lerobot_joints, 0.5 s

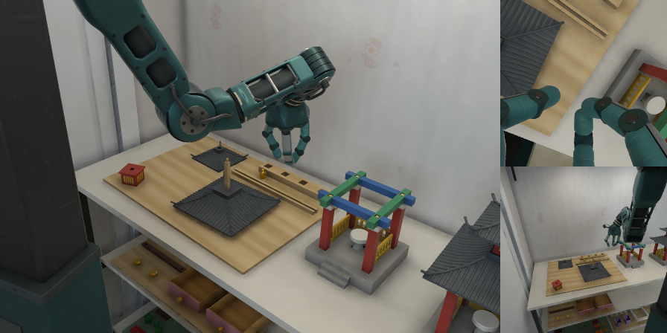R joints 39 21 87 41 -112 78, 450 -212 209, 13 -7 -99, -27 -96 4, 15, tips 0 -35 152, 6 3 154, -5 3 153. Torso joints 826. Base. Camera -465 -523 732, 79 36 -50, 42 -91 2
{"j1.pos": 39.4, "j2.pos": 21.0, "j3.pos": 86.5, "j4.pos": 41.0, "j5.pos": -112.1, "j6.pos": 77.6, "grip.pos": 10, "thumb_x.pos": 0.0, "thumb_y.pos": -34.6, "thumb_z.pos": 152.3, "index_x.pos": 5.8, "index_y.pos": 3.3, "index_z.pos": 153.9, "middle_x.pos": -5.3, "middle_y.pos": 3.1, "middle_z.pos": 153.2, "t1.pos": 826.3, "forward.pos": 0.0, "left.pos": 0.0, "turn_left.pos": 0.0}

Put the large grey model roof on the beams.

{"j1.pos": 23.6, "j2.pos": 16.3, "j3.pos": 93.0, "j4.pos": 42.3, "j5.pos": -108.9, "j6.pos": 94.3, "grip.pos": 14, "thumb_x.pos": 0.0, "thumb_y.pos": -34.6, "thumb_z.pos": 152.4, "index_x.pos": -9.0, "index_y.pos": -5.6, "index_z.pos": 144.7, "middle_x.pos": 8.7, "middle_y.pos": -4.9, "middle_z.pos": 144.2, "t1.pos": 826.2, "forward.pos": -0.1, "left.pos": 0.0, "turn_left.pos": 0.0}
